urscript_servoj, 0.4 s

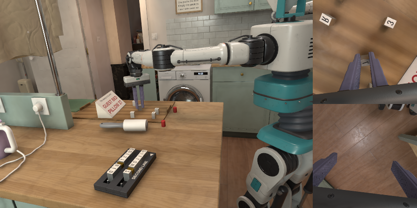R joints -18 123 24 116 -60 80 -145, 374 -343 174, 0 0 -100, 0 100 0, 128. L joints 89 62 -93 65 91 -87 -3, 514 509 37, 0 0 -100, 11 99 0, 19. Torso joints 392. Base. Camera -518 904 433, 85 -41 -34, -46 -89 -8
servoj([-0.3057, 2.1404, 0.4160, 2.0181, -1.0553, 1.3918, -2.5348]) # right
rq_move(0) # right
servoj([1.5577, 1.0778, -1.6229, 1.1341, 1.5894, -1.5141, -0.0522]) # left
rq_move(217) # left
set_torso([0.392])
set_base([0.000, 0.000, 0.0000])

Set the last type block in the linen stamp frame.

servoj([-0.3037, 2.1386, 0.4149, 2.0192, -1.0562, 1.3925, -2.5349]) # right
servoj([1.5847, 1.0861, -1.6109, 1.1481, 1.5849, -1.5515, -0.0465]) # left
rq_move(255) # left
set_base([0.000, 0.000, 0.0002])
